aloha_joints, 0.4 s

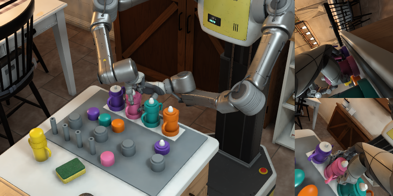R joints 81 39 -91 74 -69 103 26, 548 -151 114, 0 2 -100, -92 -38 -1, 66, tips 12 10 134, 25 92 136, 7 92 136, -11 44 71. L joints 61 21 -105 101 -35 -56 33, 545 -155 54, 94 -12 -32, 12 99 0, 49, tips 13 -17 134, 25 -82 135, 7 -84 135, -11 -84 131. Torso joints 835. Base. Camera 1700 908 1366, -59 -51 -63, -63 77 -3
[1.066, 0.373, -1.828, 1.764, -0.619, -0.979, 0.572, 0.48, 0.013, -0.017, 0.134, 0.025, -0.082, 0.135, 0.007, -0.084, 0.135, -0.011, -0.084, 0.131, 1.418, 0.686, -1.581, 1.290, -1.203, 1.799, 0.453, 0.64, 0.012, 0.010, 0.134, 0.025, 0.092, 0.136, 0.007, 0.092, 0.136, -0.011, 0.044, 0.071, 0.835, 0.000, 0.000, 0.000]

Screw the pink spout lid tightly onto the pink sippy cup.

[1.067, 0.373, -1.827, 1.766, -0.618, -0.978, 0.572, 0.33, 0.015, -0.071, 0.112, 0.023, -0.050, 0.125, 0.006, -0.065, 0.130, -0.011, -0.075, 0.130, 1.620, 0.648, -1.787, 1.539, -1.504, 1.726, -0.165, 0.63, 0.012, 0.010, 0.134, 0.025, 0.093, 0.136, 0.007, 0.092, 0.136, -0.011, 0.044, 0.070, 0.834, 0.000, 0.000, 0.000]
